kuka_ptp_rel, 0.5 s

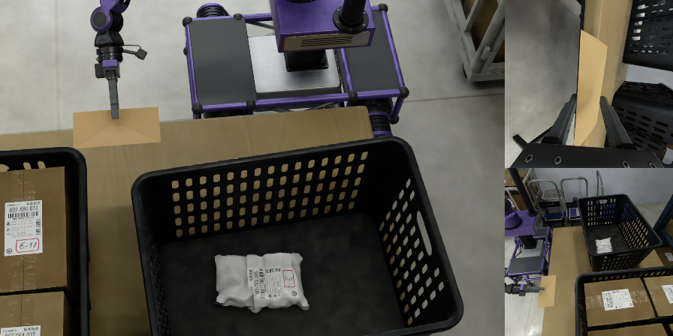R joints 36 92 51 90 6 31 -28, 512 227 8, 0 88 -48, 0 48 88, 42. Torso joints 58. Camera 395 1400 1868, -10 -46 -88, -99 13 5

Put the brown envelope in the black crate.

PTP_REL {A1 0.19, A2 0.26, A3 0.12, A4 -0.09, A5 0.01, A6 0.23, A7 -0.21}
GRIP(0.2)
